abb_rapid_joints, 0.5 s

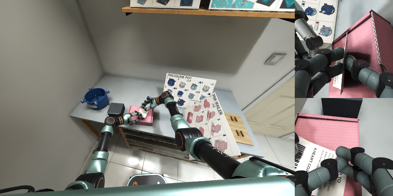R joints 35 -7 49 44 -73 -3, 628 7 915, 16 75 -64, 99 -10 13, 0, tips 0 -3 140, 12 -2 144, -12 0 143. L joints 6 -2 79 65 -63 -60, 545 32 906, 42 -82 -38, -52 12 -84, 0, tips 0 7 145, 12 -6 146, -12 -6 146. Torso joints 821. Base. Head -3 48. Camera 132 -3 1580, 67 -3 -74, -5 -100 0
T_ROB_R: MoveAbsJ [35.2,-7.2,49.1,43.9,-73.4,-3.1], vmax, fine, tool0;
T_ROB_R: g_MoveTo 0.0;
T_ROB_R: Set_thumb [0.0,-2.5,140.3];
T_ROB_R: Set_index [11.5,-2.1,143.8];
T_ROB_R: Set_middle [-11.5,-0.4,143.0];
T_ROB_L: MoveAbsJ [5.9,-2.0,79.0,65.3,-62.6,-59.9], vmax, fine, tool0;
T_ROB_L: g_MoveTo 0.0;
T_ROB_L: Set_thumb [0.0,7.4,144.6];
T_ROB_L: Set_index [11.5,-5.9,146.0];
T_ROB_L: Set_middle [-11.5,-5.6,146.1];
Set_torso [820.6];
Set_base [0.0,0.0,0.0];
Set_head [-2.9,48.0];

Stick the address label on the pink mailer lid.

T_ROB_R: MoveAbsJ [35.4,-7.2,48.7,44.0,-73.3,-3.3], vmax, fine, tool0;
T_ROB_R: g_MoveTo 0.6;
T_ROB_R: Set_thumb [0.0,-10.8,143.8];
T_ROB_R: Set_index [11.5,2.6,146.1];
T_ROB_R: Set_middle [-11.5,5.2,146.6];
T_ROB_L: MoveAbsJ [4.4,-4.9,78.9,62.2,-54.1,-57.8], vmax, fine, tool0;
T_ROB_L: Set_thumb [0.0,-1.4,140.4];
T_ROB_L: Set_index [11.5,0.9,143.0];
T_ROB_L: Set_middle [-11.5,1.3,143.1];
Set_base [-0.1,0.0,0.0];
